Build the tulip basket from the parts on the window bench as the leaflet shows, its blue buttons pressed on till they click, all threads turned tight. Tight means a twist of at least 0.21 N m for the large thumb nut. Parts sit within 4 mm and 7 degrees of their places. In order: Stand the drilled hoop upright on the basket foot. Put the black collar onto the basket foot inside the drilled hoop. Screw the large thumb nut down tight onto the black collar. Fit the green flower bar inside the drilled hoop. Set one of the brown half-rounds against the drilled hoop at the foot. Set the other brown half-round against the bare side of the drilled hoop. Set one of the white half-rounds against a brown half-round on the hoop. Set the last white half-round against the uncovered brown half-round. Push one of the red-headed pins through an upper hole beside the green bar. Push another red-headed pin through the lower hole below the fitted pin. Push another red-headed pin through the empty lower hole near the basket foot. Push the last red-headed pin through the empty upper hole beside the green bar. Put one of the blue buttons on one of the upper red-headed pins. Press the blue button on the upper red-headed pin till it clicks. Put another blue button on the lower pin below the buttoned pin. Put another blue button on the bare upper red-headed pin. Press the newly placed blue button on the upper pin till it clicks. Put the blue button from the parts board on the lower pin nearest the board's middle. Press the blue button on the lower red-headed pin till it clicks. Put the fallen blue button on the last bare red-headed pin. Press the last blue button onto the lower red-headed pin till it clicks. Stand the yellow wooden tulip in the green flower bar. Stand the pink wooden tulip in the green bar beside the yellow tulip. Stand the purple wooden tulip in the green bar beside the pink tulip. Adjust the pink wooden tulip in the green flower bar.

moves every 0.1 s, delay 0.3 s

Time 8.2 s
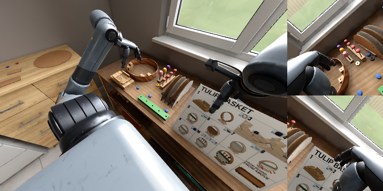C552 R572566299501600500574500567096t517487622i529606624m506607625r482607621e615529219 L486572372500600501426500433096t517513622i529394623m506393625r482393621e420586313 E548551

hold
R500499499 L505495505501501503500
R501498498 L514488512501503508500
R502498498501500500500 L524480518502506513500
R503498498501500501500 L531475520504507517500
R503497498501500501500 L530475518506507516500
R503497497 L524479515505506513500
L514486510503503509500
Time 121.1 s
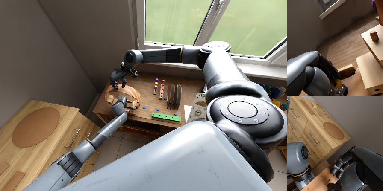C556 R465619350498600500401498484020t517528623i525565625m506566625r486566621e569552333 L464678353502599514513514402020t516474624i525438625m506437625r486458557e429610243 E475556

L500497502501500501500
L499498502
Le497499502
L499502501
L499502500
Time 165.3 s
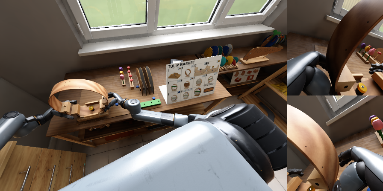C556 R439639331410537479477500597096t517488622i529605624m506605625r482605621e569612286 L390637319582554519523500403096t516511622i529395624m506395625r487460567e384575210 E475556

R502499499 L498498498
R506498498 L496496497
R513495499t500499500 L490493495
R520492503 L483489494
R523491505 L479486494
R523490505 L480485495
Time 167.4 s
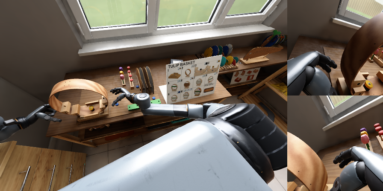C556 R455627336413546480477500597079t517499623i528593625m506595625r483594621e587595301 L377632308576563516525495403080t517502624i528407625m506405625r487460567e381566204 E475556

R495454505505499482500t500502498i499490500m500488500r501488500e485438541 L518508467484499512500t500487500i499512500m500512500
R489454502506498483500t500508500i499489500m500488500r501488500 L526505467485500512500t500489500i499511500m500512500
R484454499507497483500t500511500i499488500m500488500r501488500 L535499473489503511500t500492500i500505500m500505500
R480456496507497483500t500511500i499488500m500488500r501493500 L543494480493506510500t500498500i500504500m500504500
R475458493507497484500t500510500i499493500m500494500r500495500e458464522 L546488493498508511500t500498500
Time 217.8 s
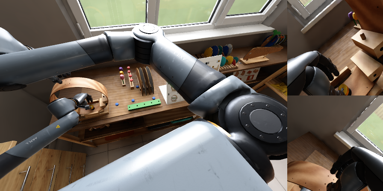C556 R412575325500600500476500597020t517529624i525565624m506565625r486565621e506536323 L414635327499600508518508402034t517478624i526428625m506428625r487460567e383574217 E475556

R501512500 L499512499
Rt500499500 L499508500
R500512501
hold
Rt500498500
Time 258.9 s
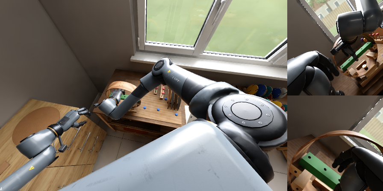C556 R456652346505596528514472595058t517509623i527584625m506584625r484584621e526568328 L418631302515591539468541415034t517478623i526428624m506428624r487460567e386564184 E475556

hold
hold
Ri500501500
Rt500495501i501507501m500503500r501494498
Rt500487500i501512501m500511500r502476489
Rt500482499i502518499m500518500r503459467
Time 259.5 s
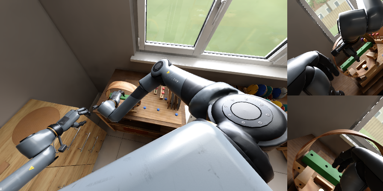C556 R456652346505596528514472595059t517509623i527584625m506584625r484584621e525568328 L418631302515591539468541415034t517478623i526428624m506428624r487460567e386564184 E475556

Rt500484498i502515498m500518500r502465454
Rm500512499r501484462
Rr500497479
Rr500500492
hold
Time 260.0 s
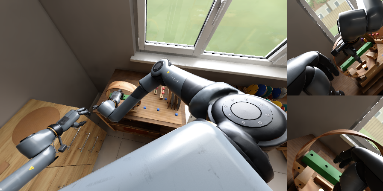C556 R456652346505596528514472595096t516489623i529605624m506604625r487541581e525568328 L418631302515591539468541415034t517478623i526428624m506428624r487460567e386564184 E475556

R505499494500501500500t500505501i500495501m500494500
R514497483499503501500t500510501i499490501m500488500r500500499
R524495473498506501500t500514501i499489500m500487500
R532494465496508502500i499488500m500488500e518503504
R537494462494509503500i499488500m500488500e523502505
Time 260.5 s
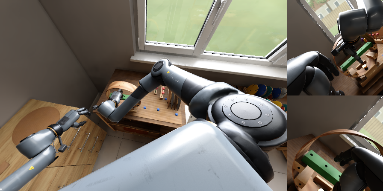C556 R457652343506596527515472595096t516489622i529602624m506603624r487540567e527569328 L418631302515591539468541415034t517478623i526428624m506428624r487460567e386564184 E475556

R540494462491510503500i499487500m500488500e530505504
R545495466488511504500t500503498i499488500m500488500e540505504
R551496473484512504500t500509500i499488500m500488500e551500504
R555500487482514504500t500513500i499488500m500488500e560493502
R558505504483516503500t500512500i499488500m500488500e564486498
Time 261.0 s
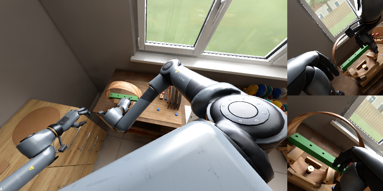C556 R476649324503599515531485594063t517503624i527582625m506583624r487540567e543571331 L418632302515591539468541415034t517478623i526428624m506428624r487460567e386564184 E475556

R556508519486518500500t500511500i499489500m500488500e559483494
R550509530490518498500t500511500i500495500m500495500e545483492
R545508536494519497500t500511500i500496500m500495500e534482493
R543505538498520496500t500511500e525486493
R541502539501520495500t500502499i500496499m500497499e519488494
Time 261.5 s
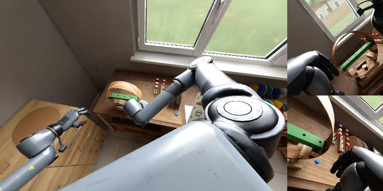C556 R505650323498599487557512581028t517519624i525564625m506564625r487540567e573564329 L418631302515591539468541415034t517478623i526428624m506428624r487460567e386564184 E475556

R541500539502521495500t501509497i499493498m500494498r500500498e515488495
R541498539503521495500t500503500i500501500m500500501r500500501e512489496
R540497539503521495500t501508498i500498499m500498499r500500499
R540496539504522496500t501514496i500494498m500494497r500500497
R540495539505523497500t500497501i500502501m500502500r500500501
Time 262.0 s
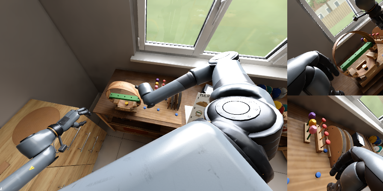C556 R528652344500599486584508553009t517532622i524558624m506558623r487540566e584557326 L418632302515591539468541415034t517478623i526428624m506428624r487460567e386564184 E475556

R540494540505522498500t500501500i500501500m500500501r500500501
R540494540505522498500t499492503i500505502m500505502r500500502e503494499
R538496538505522499500i500503501m500503501e498496502
R536499537504521500500
R530506531504518500500
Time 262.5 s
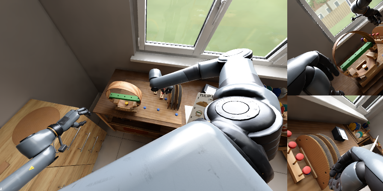C556 R551650367501600493599500514005t517537622i525558624m506558624r487540566e588554324 L418631302515591539468541415034t517478623i526428624m506428624r487460567e386564184 E475556

R521515521503513500500
R511515512502507500500
R504508504
hold
hold
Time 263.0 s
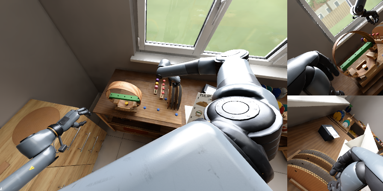C556 R566653383500600499598500481012t517533624i525561625m506561624r487540566e584558325 L418632302515591539468541415034t517478623i526428624m506428624r487460567e386564184 E475556

hold
hold
hold
hold
R501508499
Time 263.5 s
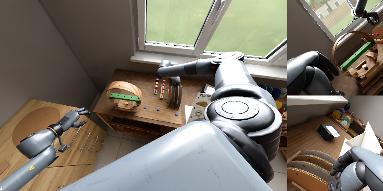C556 R567654383500600500598500481012t517533624i525561625m506561624r487540566e584558326 L418632302515591539468541415034t517478623i526428624m506428624r487460567e386564184 E475556

R501516498
R501517499499501500500
R500514500
R500512500
R500510499
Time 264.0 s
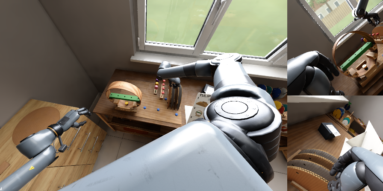C556 R567659383500600500598500481012t517533624i525561625m506561624r487540566e583561326 L418632302515591539468541415034t517478623i526428624m506428624r487460567e386564184 E475556

R500506499
hold
R500506500500500501500
hold
Rt500503500i500497500m500500502 Lt500498500i500502500m500502500
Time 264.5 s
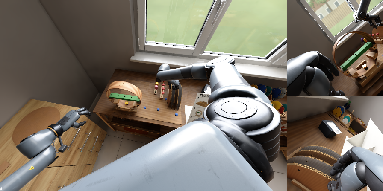C556 R568662384501600499598499480011t517533624i525561625m506560624r487540566e581564327 L418632303515591539468542415034t517478623i526428624m506428624r487460567e387564184 E475556

Rt500505500i499495500m500498501 Lt500496500i500504500m500504500
Rt500505500i499494500m500497501
Rt500505500i499494500m500497501 Lt500496500i500504500m500504500
Rt500501500i500497500m500502501 Lt500497500i500504500m500504500
Rt501507497i500497498m500500499r500500499 Lt501500500i500499500m500501500
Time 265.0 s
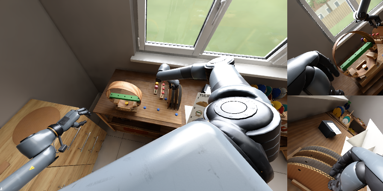C556 R567662384501600499598499480004t517536624i524557625m506556624r487540566e581564327 L418632303515591539468542415027t517475623i526431624m506431624r487460567e387564184 E475556

Rt502514495i500495497m500498498r500500497 Lt501495499i500502500m500502500r500500499
Rt502517494i499493497m500495498 Lt500501500i500499500m500499500r500500501
Rm500496499r500500497 Lt500495499i500503499m500503499r500500499
Rt502515495r500500497 Lt499501500i500501500m500501500r500500501
Rr500500497 Lt500498500m500501500r500500499
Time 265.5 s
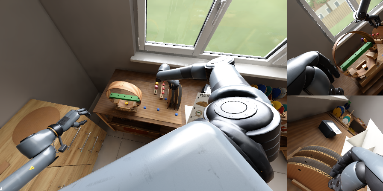C556 R567662384501600499598499480001t517537623i524555624m506555623r487540564e581564327 L418632303515591539468542415020t517471623i525434624m506435624r487460566e387564184 E475556

Rr500500497 Lt501493498i500503499m500503499r500500498
R501504500 L501500502t500501501i500500501m500499501r500500501
R501492500r500501497 L505499503499499498500t500499500i500501500m500501500r500500501
R501478501 L509497505498499496500t499504502i500499501m500498501
R501465503501500500500t502514495m500494497e511477500 L510496505497499495500
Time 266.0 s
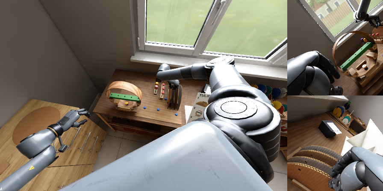C556 R568662384501600499598499480001t516538623i524555625m506556623r487540560e581563327 L419632303515591539468542415014t518467622i525436624m506437624r487460565e387564184 E475556

R501460500501499500500r500501499 L510496504497498495500
R499455494507498504500 L512496505497498494500t500501500
R498453487513496509500 L514495506497498493500
R498462478517494513500 L516494506496498493500
R496475473518492515500 L517494507496498493500
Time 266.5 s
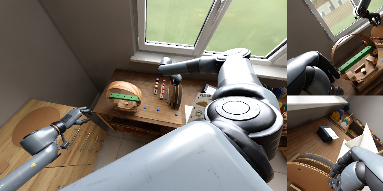C556 R567644383498600504598503482001t517538623i524555625m506556623r487542557e590551323 L424630305523591534474540412019t517471624i525435625m506435625r487460567e385564187 E475556

R494486477514493513500e532486463 L513496506497498494500
R495494486508495509500e521504473 L508498504498498496500
R498498491506496506500e517509477 L506499504498499497500
R498498492506496506500e516509477 L506498504498499497500
R499497491505497506500e514509478 L506498503499499497500
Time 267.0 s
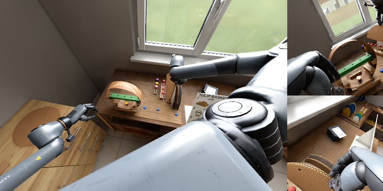C556 R564631373475592528596527497001t517538623i524555625m506556623r487542557e608539305 L432627308532590530482537409020t517471624i525435625m506435625r487460567e383565192 E475556

R499497491505497506500e513506479 L507499502499499497500
R498497490507496506500e511507478 L508498503498499497500
R498498488508495507500e513507472 L509497504498499496500
R497499487508495508500e514509469 L509497504498499495500
R498499487508495508500e514514466 L510497504498499495500
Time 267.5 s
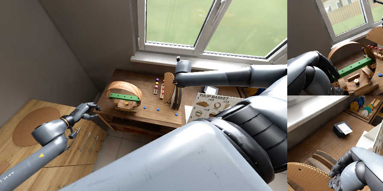C556 R562629368463585536592537508001t517538623i524555625m506556623r487542557e616544293 L435626310537589528486535407020t517471624i525435625m506435625r487460567e383567194 E475556

R497500485509493510500e513525458 L511497505497498495500
R494502479512490514500e512540437 L516496507496498493500
R491503474516488517500e504552419 L520494509495497491500
R490505471517487518500e491553413 L522494509494497491500
R487506471517486518500e479545419 L521493508495497491500
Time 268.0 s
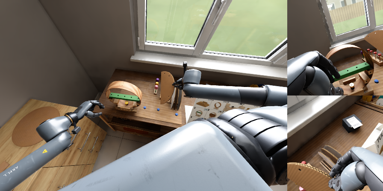C556 R558629360442569542581551528001t517538623i524555625m506556623r487542557e624555270 L443624312546586524492531405020t517471624i525435625m506435625r487460567e383569198 E475556

R484507473518486518500e475530436 L520493509495497490500
R482509475518486518500e479517456 L520494510494497490500
R480511476517486519500 L520494511494497490500
R478513477517486519500 L520494510495497490500
R476514478518487519500 L520493509495497491500
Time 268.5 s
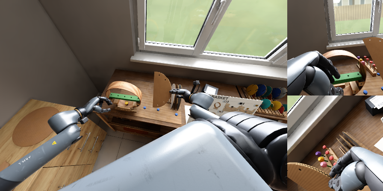C556 R550630345414531540551558564001t517538623i524555625m506556623r487542557e615575233 L455621317559578518502521402020t517471624i525435625m506435625r487460567e385576206 E475556

R473514480518487520500 L519493509495497491500
R469514483518488520500 L517494508495497491500
R467514487518490520500 L515495508495497492500
R464514492519491520500 L514496507496497493500
R463514496519492520500 L513496506497498493500
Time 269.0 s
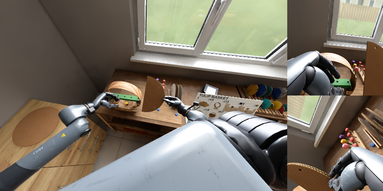C556 R536636333403487520513544589001t517538623i524555625m506556623r487542557e608586232 L465617322572568514510510401020t517471624i525435625m506435625r487460567e388584212 E475556

R465514500518493519500e463542535 L512497505497498494500
R470513502516494517500 L511498505497498495500
R477510503514495515500 L510500504498499496500
R484507503511495511500 L509501503
R492504502505497505500 L505501501500500499500
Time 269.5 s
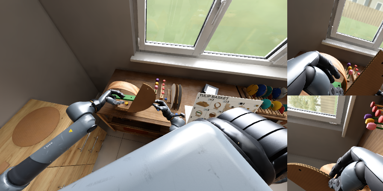C556 R518642330414450496489511599001t517538623i524555625m506556623r487542557e590608249 L473615325579560513515501401020t517471624i525435625m506435625r487460567e392590216 E475556

R499501500501499501500
R501500499
hold
R500500500500500500500 L500500500
hold
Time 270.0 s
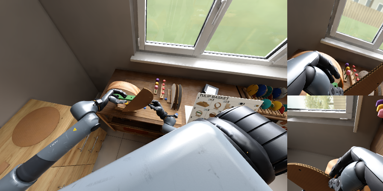C556 R514644331420442487484500599001t517538623i524555625m506556623r487542557e583612258 L475615326580558513515500401020t517471624i525435625m506435625r487460567e394592217 E475556

hold
hold
L509506498500498500500
L517512497501497499500
L518513498
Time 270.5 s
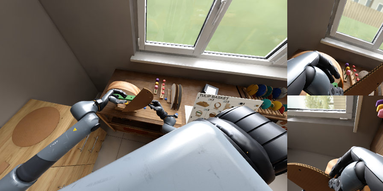C556 R514644330420442487484500599001t517538623i524555625m506556623r487542557e583612258 L475615326580558513515500401020t517471624i525435625m506435625r487460567e394592217 E475556

L516511499501498500500
L514509501
L511508501
L506504501
hold
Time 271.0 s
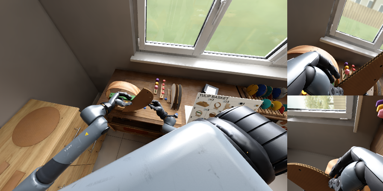C556 R514644331420442487484500599001t517538623i524555625m506556623r487542557e583612258 L483621325580557517519501402020t517471624i525435625m506435625r487460567e404603215 E475556

L500500500
hold
Lt500497500i500504500m500503500
Lt500494500i499506500m500505500
Li499506500m500505500
Lt500495500i499506500m500505500
Lt500495500i499506500m500505500
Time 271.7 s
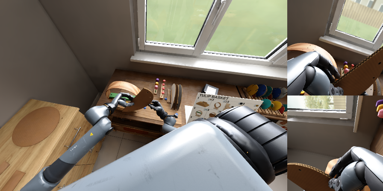C556 R514644331420442487484500599001t517538623i524555625m506556623r487542557e583612258 L485622326580557517519502402017t517470624i525437625m506437625r487460567e406604215 E475556

Lt500495500i499507500m500505500
Lt500499500i500503499m500505500
Lt500497499i500504498m500501499
Lt501491497i500505498m500502498r500500499
Lt502484494i499508497m500504497r500500497
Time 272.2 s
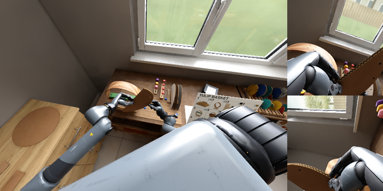C556 R514644331420442487484500599001t517538623i524555625m506556623r487542557e583612258 L485622326580557517519502402003t517464624i524445626m506444625r487460567e405604215 E475556

Lt502482494i499510497m500507497
Li499511496r500500497
Lr500500497
Lr500500497
Lr500500497
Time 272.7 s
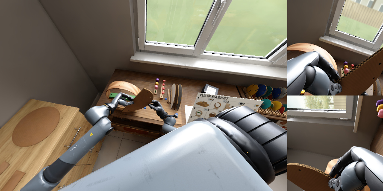C556 R514644331420442487484500599001t517538623i524555625m506556623r487542557e583612258 L485622326580557517519502402001t516463624i524446625m506445624r487460563e406604215 E475556

Rt501510496i500494497m500496498r500501499
Rt500503499i500498499m500499499r500501500 Lr500499497
Rt500499500i500501500m500501500r500499500
Rt500499500i500502500m500501500r500499501
Rt500499500i500502500m500502500 Lr500499499
Rt500498500i500502500m500503500
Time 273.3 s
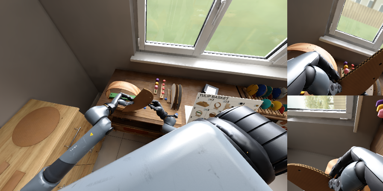C556 R514644331420442487484500599004t516536623i524556625m506557623r487542557e583612258 L485622326580557517519502402001t516463624i524446625m506445624r487459558e406604215 E475556

Rt500495500i501507500m500506500r500500501
Rt501495500m500505501r500499505
Rr500499505
Rt500498500r500499506
Rt500499500r500499505 L498499500
R502501501 L489494499500501502500
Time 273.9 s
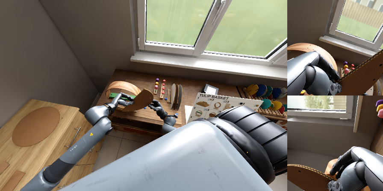C556 R514644331420442487484500599015t517531623i525563624m506563624r487541560e583612258 L485622326580557517519502402001t516463624i524446625m506445624r487458557e406604215 E475556

R504502501r500500502 L481491499500501504500
R504503501m500501500 L480500503501503510500
R504503500 L483513509501505516500
R505503501 L485521513501506521500
R506504502 L487524515502507523500e492487526
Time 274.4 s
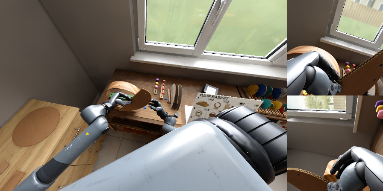C556 R515644331420442487484500599017t517530623i525564625m506563624r487540566e583612258 L480620325578561516518503402001t516463624i524446625m506445624r487458557e400599216 E475556

R505503502 L488524515502508524500
R505503501 L487522514502508525500
R505503500 L487520512502507525500
R505503500 L488519512502507524500
R505503500 L490517512502506522500
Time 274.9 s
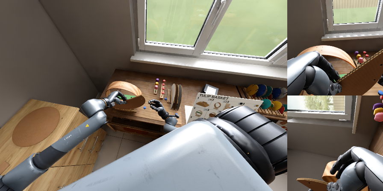C556 R518646331420442487484500599018t517530623i525564625m506564624r487540567e583613260 L471633332548587510503510401001t516463624i524446625m506445624r487458557e396592230 E475556

R505503501 L491515512501506520500
R504503501 L494514511501505516500
R504503501 L496512511501503512500
L498507507501502507500
hold
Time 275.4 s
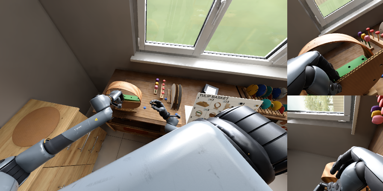C556 R520648332420442487484500599018t517530623i525564625m506564624r487540567e582613261 L464643339510599509486511402001t516463624i524446625m506445624r487458557e398591241 E475556

hold
hold
Lt504483494r500499499
hold
hold
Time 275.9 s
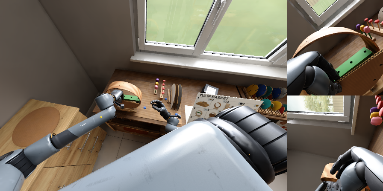C556 R521649332420442487484500599018t517530623i525564625m506564624r487540567e582613261 L463646342501599510483511402001t516463624i524446625m506445624r487458557e400591243 E475556

hold
L503502504500498499500
L505504509
L505506510499499499500
L503507508498499500500
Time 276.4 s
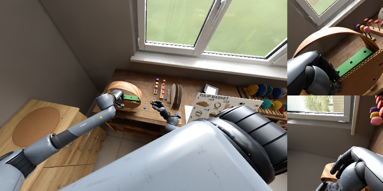C556 R521649332420442487484500599018t517530623i525564625m506564624r487540567e582613261 L463646342502599511483511402001t517463624i524446625m506445624r486457556e401591244 E475556

L501509506497499501500
L501509505496500501500e504496511
L500509505496500501500
L501508506497500500500
L501505503
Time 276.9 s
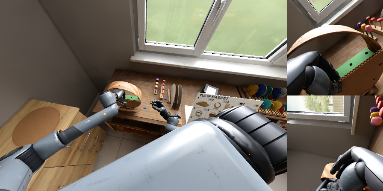C556 R521649332420442487484500599018t517530623i525564625m506564624r487540567e582613261 L465650346502600507486507401001t517463624i524446625m506445624r486457556e404592249 E475556

L500501501
hold
hold
hold
hold
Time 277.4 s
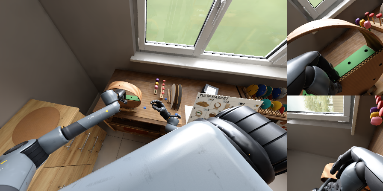C556 R521649332420442487484500599018t517530623i525564625m506564624r487540567e582613261 L465653348501600503485503401001t517463624i524446625m506445624r486457556e406591251 E475556

hold
hold
hold
hold
hold
